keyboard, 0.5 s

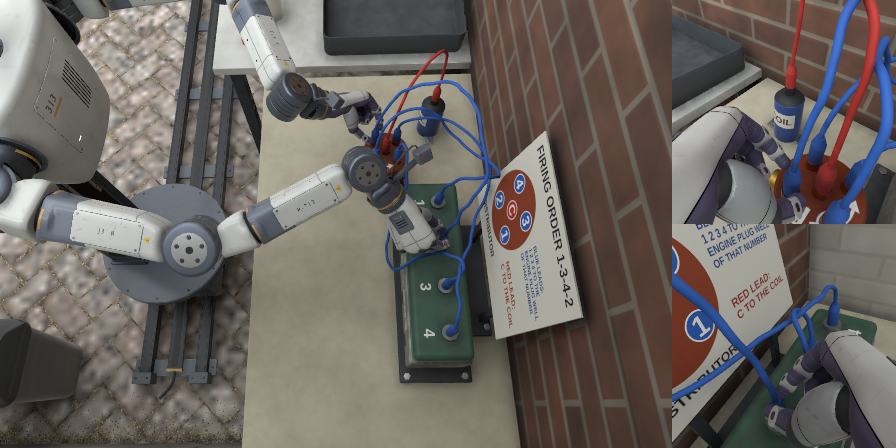R 179 856 304, 62 77 12, 21 -1 -98, 0, tips 17 37 124, 16 58 125, 6 45 63, -10 43 56, -22 42 51. L 54 882 557, 51 79 -35, -57 0 -82, 14, tips 15 -26 124, 15 -67 125, 7 -43 74, -10 -40 66, -21 -39 60. Base. Camera 1031, -3 93 36, 100 3 0

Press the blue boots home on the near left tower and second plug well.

R> a1 f1 s1 z12 thumb -5 -39 13 index -7 37 14 middle 0 -1 12 ring 0 -3 7 little 0 -2 5
